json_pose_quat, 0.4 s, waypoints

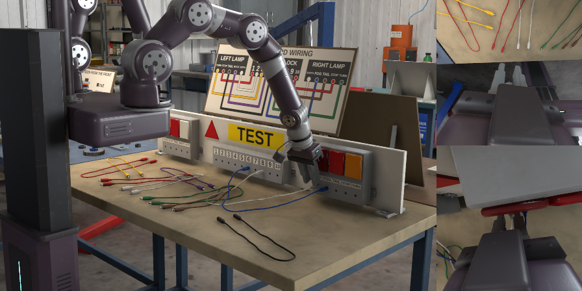R 563 -309 77, 41 0 -91, 0 -100 0, 21. L 304 209 266, -18 4 -98, -25 -97 0, 21. Base. Camera -748 -1298 530, 67 71 -21, 73 -69 0
{"right": {"position": [0.563, -0.309, 0.077], "rotation": [0.000, -0.977, 0.000, -0.211], "gripper": 0.021}, "left": {"position": [0.304, 0.209, 0.266], "rotation": [0.010, -0.988, 0.128, 0.091], "gripper": 0.021}, "base": [0.000, 0.000, 0.000]}

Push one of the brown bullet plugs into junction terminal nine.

{"right": {"position": [0.530, -0.271, 0.115], "rotation": [0.043, -0.947, -0.275, -0.158]}, "left": {"position": [0.303, 0.209, 0.266]}}
